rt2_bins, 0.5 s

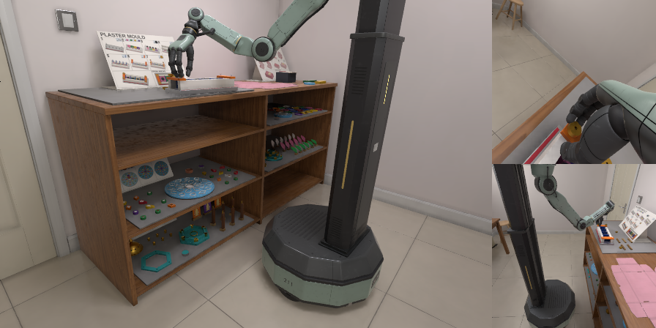R 561 378 982, -1 0 -100, -19 98 0, 37, tips 20 31 149, 32 83 150, 9 91 152, -14 48 80. Base. Camera -506 1183 1045, 61 -71 -35, -75 -66 2

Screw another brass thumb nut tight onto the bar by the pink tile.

0 129 127 128 128 128 128 207 128 128 128 127 126 128 128 122 125 128 128 128 128 128 128
